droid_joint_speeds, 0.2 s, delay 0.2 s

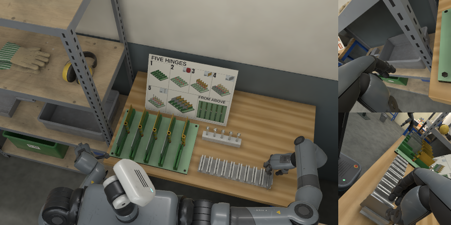R joints -5 94 -18 85 136 -72 -103, 379 -525 104, 0 1 -100, 16 99 0, 14, tips 17 31 123, 25 62 125, 6 62 125, -13 40 66. L joints -26 26 -20 132 -17 -79 60, 385 295 56, 0 0 -100, -82 -57 0, 96, tips 17 13 122, 29 -106 123, 6 -107 125, -18 -107 121. Torso joints 785. Base. Camera -193 -179 1537, 50 8 -86, 11 -99 -3

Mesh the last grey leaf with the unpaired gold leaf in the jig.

[0.03, -0.10, -0.04, -0.04, -0.09, 0.01, -0.01, 0.85, 0.000, 0.000, 0.000, 0.000, 0.000, 0.000, 0.000, 0.000, 0.000, 0.000, 0.000, 0.000, 0.00, 0.00, 0.00, 0.00, 0.00, 0.00, 0.00, 0.00, 0.000, 0.000, 0.000, 0.000, 0.000, 0.000, 0.000, 0.000, 0.000, 0.000, 0.000, 0.000, 0.000, 0.000, 0.000, 0.00]
